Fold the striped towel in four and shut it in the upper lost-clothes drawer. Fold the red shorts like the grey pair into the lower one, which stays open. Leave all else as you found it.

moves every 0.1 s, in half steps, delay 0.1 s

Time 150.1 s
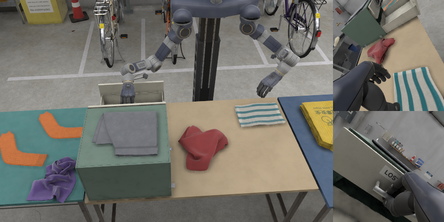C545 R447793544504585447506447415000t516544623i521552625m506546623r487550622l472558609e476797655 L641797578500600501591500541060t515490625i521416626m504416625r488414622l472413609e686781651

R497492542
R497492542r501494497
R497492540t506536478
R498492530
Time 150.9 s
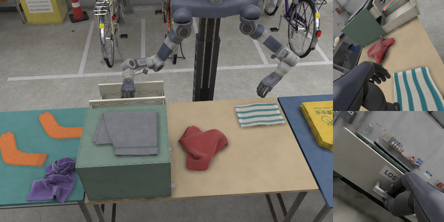C545 R447793553504585447506447415000t515544623i521552625m504546623r487549621l472558609e479800659 L641797578500600501591500541060t515490625i521416626m504416625r488414622l472413609e686780651

R497492540
R496492553e511510526
R495492564
R495492572
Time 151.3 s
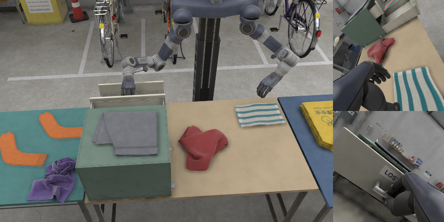C545 R447793561504585447506447415000t515544623i521552625m504546623r487549621l472558609e480801662 L641797578500600501591500541060t515490625i521416626m504416625r488414622l472413609e686781651

R494492576
R494492576e535520507
R495492578e540520493
R495492578e535518492
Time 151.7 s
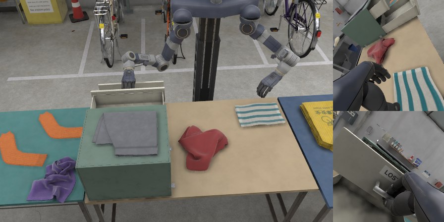C545 R446793575504585447506447415000t515544623i521552625m504546623r487549621l472558609e487805666 L641797578500600501591500541060t515490625i521416626m504416625r488414622l472413609e686781651

R495492578e531514491
R493492579e526510489
R493492579t506535479e520508490
R493492579e515506500
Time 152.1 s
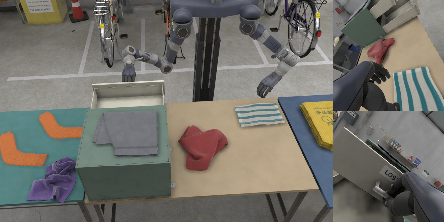C545 R445793590504585447506447415000t515544623i521552625m504546623r487549621l472558609e494809664 L641797578500600501591500541060t515490625i521416626m504416625r488414622l472413609e686780651

R494492576
R494492568
R494492560e503500497
R494492547e500500494
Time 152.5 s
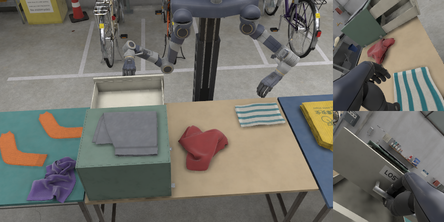C545 R444793603504585447506447415000t515544623i521552625m504546623r487549621l472558609e496810665 L641797578500600501591500541060t515490625i521416626m504416625r488414622l472413609e686781651

R495492535
R497492526
R498492521
hold
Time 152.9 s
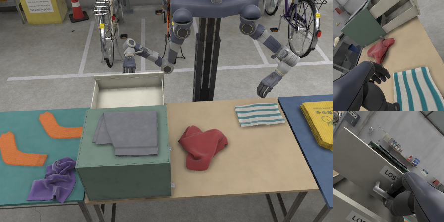C545 R444793609504585447506447415000t515544623i521552625m504546623r487549621l472558609e497810665 L641797578500600501591500541060t515490625i521416626m504416625r488414622l472413609e686781651

R497492511
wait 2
Rt502519492i499487495m500496498r501497499l501497499
Rt501500500i500499500m500499500r500499500l500500501
Rt500499500i500501500m500502500r500502500l500502500
Rt500498499i500502499m500503499r500503500l500502500
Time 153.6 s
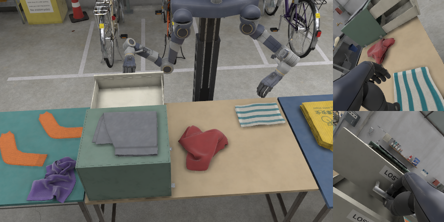C545 R444793609504585447506447415000t515543623i521553626m504546623r487550622l472559610e496810665 L641797578500600501591500541060t515490625i521416626m504416625r488414622l472413609e686781651

Rt500497499i500503499m500504499r500503499l501501499
Rt499492500i500507499m500511500r499510499l499508500
Rt499481501i500516500m500517500r500520500l499512499
Rt500485501i500514500m500517500r500519499l501510500
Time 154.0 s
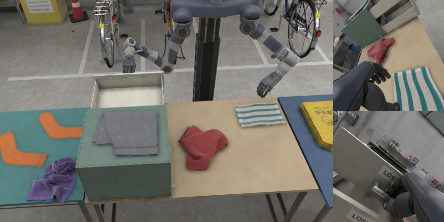C545 R444793610503585447505447415002t515539623i521557625m504553624r486556622l472562609e496810665 L641797578500600501591500541060t515490625i521416626m504416625r488414622l472413609e686781651

Rt500491501i500508501m501515501r502510499l501506500
Rm501505501r501500499l501501500
Rr501497500
Rm500502502
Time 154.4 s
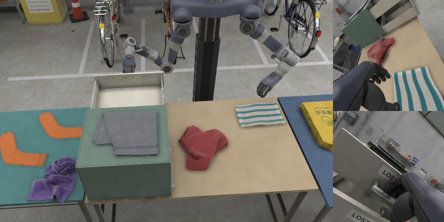C545 R443792611503585447504447415030t515524624i521570626m504568624r488572621l473572609e496810665 L641797578500600501591500541060t515490625i521416626m504416625r488414622l472413609e685780651

Rm500503502
hold
hold
R505466519 L501504496500502500500
R508430535502496501500m500504501 L504508491500506500500
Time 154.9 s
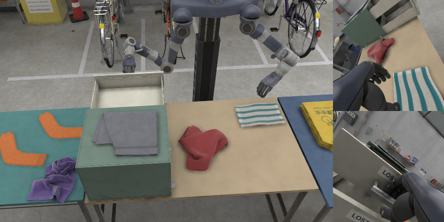C545 R444792611503585447504447416030t515524624i521569626m504569626r488570621l473572609e496810665 L641797578500600501591500541060t515490625i521416626m504416625r488414622l472413609e686780651

R513414525511486503500m499500500 L503508489500508500500
R521414507518478503500m500499499 L503508489500506500500
R529418492519474503500m500498499e411444502 L503508489498506501500
R538428487521472502500t500499500i500501500m500500499r500501500l500501500e420440518 L503510489498506501500
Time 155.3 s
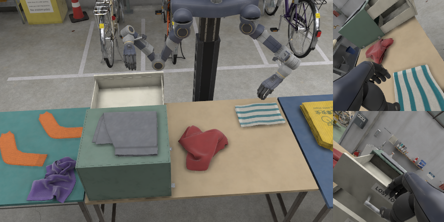C545 R447773615506589455515455412031t515524624i521569626m504570625r488570621l473572609e482803665 L642799575500600501593500537060t515490625i521416626m504416625r488414622l472413609e685780648

R544452488520472505500e440448525 L502510491500506500500
R550476486516472506500t500496500i500504500m500504500r500504500l500504500e462462521 L504510491500508500500
R561492481512472505500t500496500e479478508 L504510491500508500500
R572502476510470506500t500496500i500503500l500503500e488488493 L504510491500506500500
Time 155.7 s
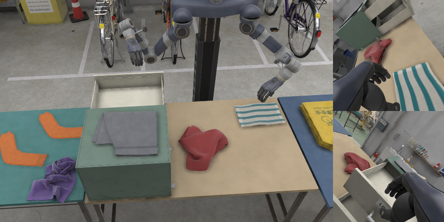C545 R458765611511595471536469412035t515522624i521572626m504572625r488573621l473574609e468791670 L642802572500600501595500531060t515490625i521416626m504416625r488414622l472413609e684779646

R581508471510470507500t500496500i500504500m500503500r500503500l500504500e492494479 L502510491499506498500
R588510467510470507500m500503500r500503500e494494477 L502510491498506499500
R594510466510470507500t500495500i500505500m500505500r500505500l499505500e487486485 L504512493498506501500
R599512466508470508500t500497500i500503500m500503500r500503500l499503500e482480488 L502512493500506500500
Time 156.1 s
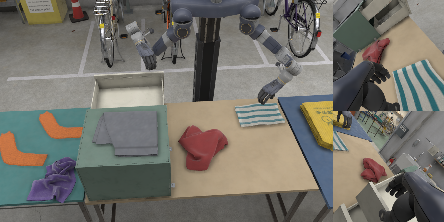C545 R476767604511598482557479420043t515518624i521576626m504576625r488576621l473579609e466789667 L643804570500600500596500527060t515490625i521416626m504416625r488414622l472413609e684779644

R599514468508470506500t500494500i500505500m500505500r500505500l500505500e477474486 L502512493500506500500
R600516470510470506500t500497500i500503500m500503500r500503500l500503500e475468476 L502510493500508500500
R596516473510472506500t500494500i500505500m500505500r500505500l500505500e473462470 L503512495500506500500
R593516476508474506500e477462463 L501512496500506500500
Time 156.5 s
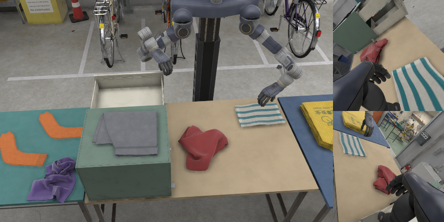C545 R498770597508599492575489434053t514513624i521581626m504581625r488581621l473584609e461783663 L643807568500600501598500522060t515490625i521416626m504416625r488414622l472413609e683779642

R589520484504478505500e492480457 L501512496498506501500
R586522487501482502500e505498451 L501512496498506501500
R586524487500482500500e513506449 L501514498500506500500
R586528487498482501500e517506448 L501512498500508500500
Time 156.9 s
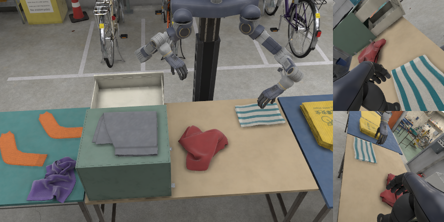C545 R517775593506600497585494447060t514509624i521584626m504584625r488584621l472587609e459778654 L643810566500600500598500517060t515490625i521416626m504416625r488414622l472413609e682779640

R584532489499484502500 L499512498
R585536491501484502500 L499512498500502500500
R585538491501484502500 L500514500500502500500
R585538491501484502500 L500514500
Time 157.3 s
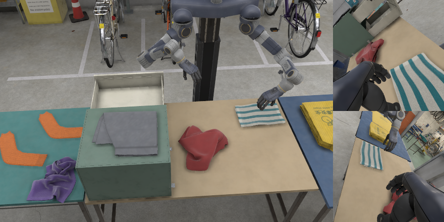C545 R536783590504600498591496459060t514509624i521584626m504584625r488584621l472587609e463779642 L644813565500600500599500514060t515490625i521416626m504416625r488414622l472413609e681779639

R583538492501484502500e543516446 L499514498500502500500
R583540493499484502500e546516450 L499514498
R584542495499482502500e546510450 L500514500499502498500
R584540497500482500500e545506452 L500514500
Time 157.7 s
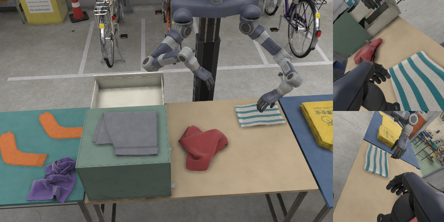C545 R555792588502600499596498471060t514509624i521584626m504584625r488584621l472587609e472782629 L643817565500600500599500513060t515490625i521416626m504416625r488414622l472413609e680780638

R585540499500484500500e547502454 L500514500500502500500
R585538499501484502500 L500516500
R583536500501484502500 L498516499498502501500
R584534502500484500500 L498516499
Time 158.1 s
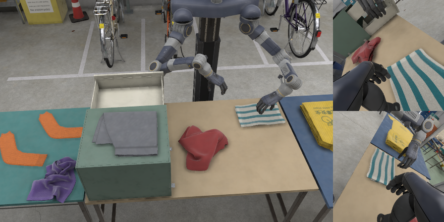C545 R573801587500600501599500483060t514509624i521584626m504584625r488584621l472587609e482783618 L644820564500600500599500511060t515490625i521416626m504416625r488414622l472413609e680780638

R588532505498488501500 L499516498500502500500
R592530503498490501500 L501518498
R596528502500492500500e568492462 L501518498500502500500
R599526504499492498500e571488466 L500518500500502500500
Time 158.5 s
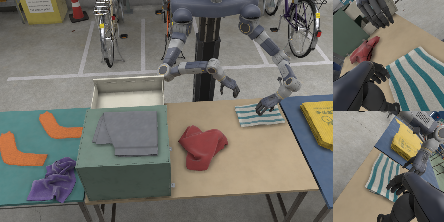C545 R593808588499600501600501493060t514509624i521584626m504584625r488584621l472587609e496783609 L643824564500600500600500510060t515490625i521416626m504416625r488414622l472413609e678781638

R597524504499492498500e575490471 L498516501500502500500
R593524505499494498500e579490478 L498516501
R591524508499494498500e579490484 L496516501500502500500
R587526507498492499500e578490491 L496516501
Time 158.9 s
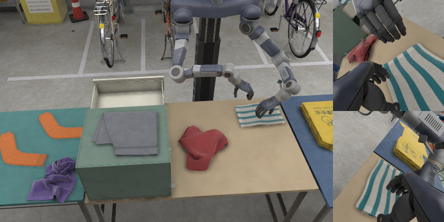C545 R615814588499600501600501498060t514509624i521584626m504584625r488584621l472587609e513780602 L644828563500600500600500509060t515490625i521416626m504416625r488414622l472413609e678782637

R580530505498492499500e574492496 L496518501500502500500
R574534504499494498500e569494502 L498518501
R566542505499494498500 L496518501499502498500
R555550503499496498500 L496516501
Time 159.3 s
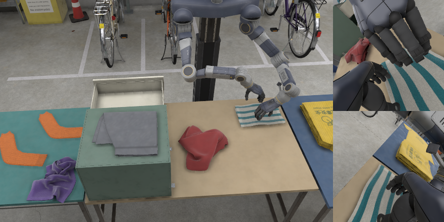C545 R633822589499600501600501504060t514509624i521584626m504584625r488584621l472587609e530778601 L643833563500600500600500507060t515490625i521416626m504416625r488414622l472413609e676783637

R545566504499498498500 L496516501498502501500
R536574502 L496516501
R519550501 L497510503
hold
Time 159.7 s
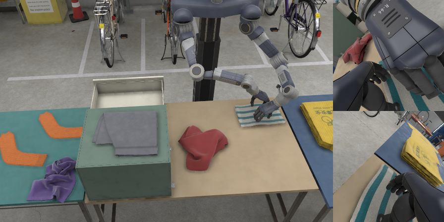C545 R642836590499600501600501506060t514509624i521584626m504584625r488584621l472587609e542780605 L643837563500600500600500506060t515490625i521416626m504416625r488414622l472413609e675784637

hold
hold
R497498503
hold
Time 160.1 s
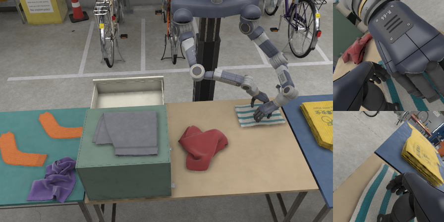C545 R643837589499600500600501506060t514509624i521584626m504584625r488584621l472587609e542781606 L643837563500600500600500506060t515490625i521416626m504416625r488414622l472413609e675785637

R499504502 L499504502
R496514501 L498514507
R494520502 L496520509
R496520501 L496518509
R499514502 L498516507
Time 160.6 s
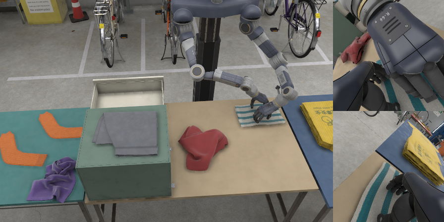C545 R642840589499600500600501506060t514509624i521584626m504584625r488584621l472587609e543782607 L643840564500600500600500506060t515490625i521416626m504416625r488414622l472413609e674786638

R499510502 L499512502
R499508502 L498508501
R497508503t501500500 L499506502
R497508503m500501500 L499506502m500500501
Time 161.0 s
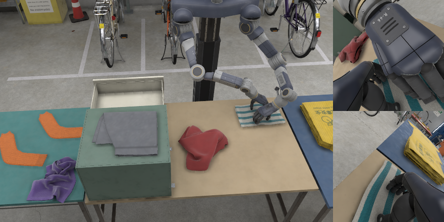C545 R642842589500600500600500506060t514509624i521584626m504584625r488584621l472587609e543782607 L643842564500600500600500506060t515490625i521416626m504416625r488415622l472413609e674787638

Ri500501499
Lm500499501
Rt501501500m500501501
Lt500501500
Rt501506500i500497500m500499500r500494500l500493500 Lt500494500i500503500m500502500r500507500l500507500
Rt501516499i500491500m500496500 Lt501479497i500511499m500506499
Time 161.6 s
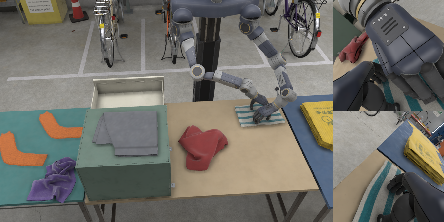C545 R642843589500600500600500506060t514509624i521584625m504584625r488584621l472587609e543783607 L643843564500600499600501506060t515491625i521416625m504416625r488415622l472413609e674787638

Rt502526496i500486499m500493499r500494500 Lt502465493i500518498m500510499
Ri500487499r500496500l500497500 Lt502467491i500519497m500511498r500505500l500504499
R496506501t502513498i500490500m500493500r500494500l500494500 Lt501483496m500510499r500509500l500508500
Rt501501501m500496501r500492500l500492500 Lt499500501i500507499m500507500r500511500l500510500
